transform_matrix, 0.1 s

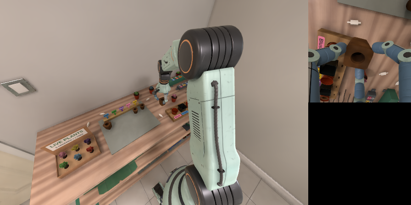R 451 -176 1013, 0 1 -100, 96 -27 0, 47, tips 0 -32 146, 28 16 146, -27 16 146. Base. Head -33 46. Camera 39 166 1534, 58 -38 -72, -55 -84 0
matrix: 0.272 0.962 0.000 0.451 0.962 -0.272 0.007 -0.176 0.007 -0.002 -1.000 1.013; gripper: 0.047; thumb: 0.000 -0.032 0.146; index: 0.028 0.016 0.146; middle: -0.027 0.016 0.146
base: 0.000 0.000 0.000
head: -0.582 0.807

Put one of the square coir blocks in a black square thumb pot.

matrix: 0.275 0.961 -0.004 0.436 0.961 -0.275 0.001 -0.229 0.000 -0.004 -1.000 1.013; gripper: 0.032; thumb: 0.000 -0.027 0.145; index: 0.022 0.013 0.145; middle: -0.021 0.012 0.144
